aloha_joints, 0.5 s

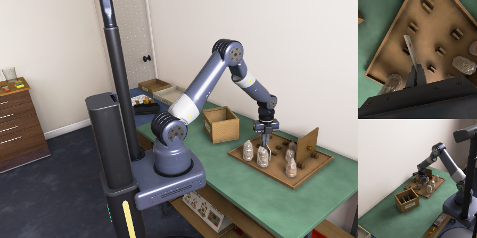R joints -4 54 81 0 44 -63, 555 36 55, 1 0 -100, 92 -38 1, 3. Torso joints 562. Base. Camera -238 -882 782, 33 84 -43, 91 -40 -9
[-0.072, 0.947, 1.411, 0.001, 0.776, -1.106, 0.03, 0.562, 0.000, 0.000, 0.000]

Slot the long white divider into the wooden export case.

[-0.073, 0.839, 1.411, 0.002, 0.884, -1.101, 0.00, 0.562, 0.000, 0.000, 0.000]
